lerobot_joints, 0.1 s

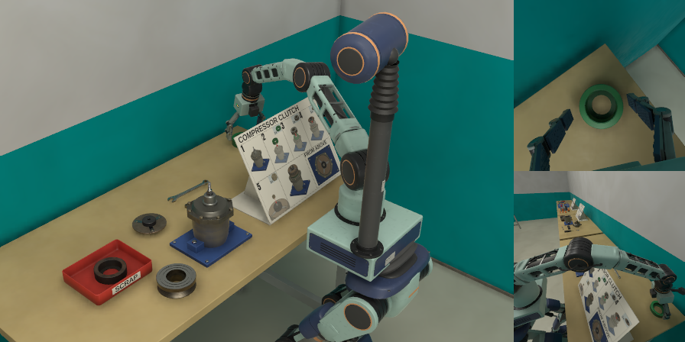R joints 26 61 11 55 -12 49 5, 722 -266 46, 27 -10 -96, -35 -94 0, 112. Torso joints 310. Base. Camera -790 1428 1259, 55 -65 -52, -76 -65 1
{"j1.pos": 26.3, "j2.pos": 60.8, "j3.pos": 11.3, "j4.pos": 54.8, "j5.pos": -12.3, "j6.pos": 48.6, "j7.pos": 5.4, "grip.pos": 81, "t1.pos": 309.5, "forward.pos": 0.0, "left.pos": 0.0, "turn_left.pos": 0.0}

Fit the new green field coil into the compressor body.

{"j1.pos": 26.3, "j2.pos": 62.6, "j3.pos": 11.1, "j4.pos": 54.4, "j5.pos": -12.4, "j6.pos": 47.3, "j7.pos": 5.3, "grip.pos": 81, "t1.pos": 309.5, "forward.pos": -0.1, "left.pos": -0.2, "turn_left.pos": 0.0}
